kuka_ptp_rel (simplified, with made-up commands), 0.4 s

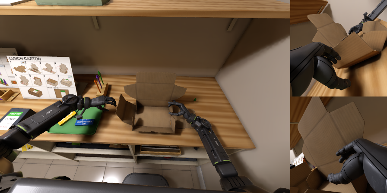R joints 5 22 -11 77 -47 53 136, 494 -128 90, 3 99 -11, 92 1 40, 42, tips 12 13 105, 18 74 108, 3 61 106, -11 61 104, -32 104 71. L joints 24 60 -43 89 -43 49 91, 479 230 96, 17 -51 -85, -31 79 -53, 50, tips 12 -8 105, 18 -71 106, 3 -70 106, -11 -71 102, -23 -72 93. Torso joints 845. Base. Head 3 50. Camera 127 6 631, 64 3 -77, 5 -100 0

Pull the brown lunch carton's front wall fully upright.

R: GRIP(41.6)
R: SET_ring({ring_x 0.2, ring_y 6.8, ring_z -1.7})
L: GRIP(50.0)
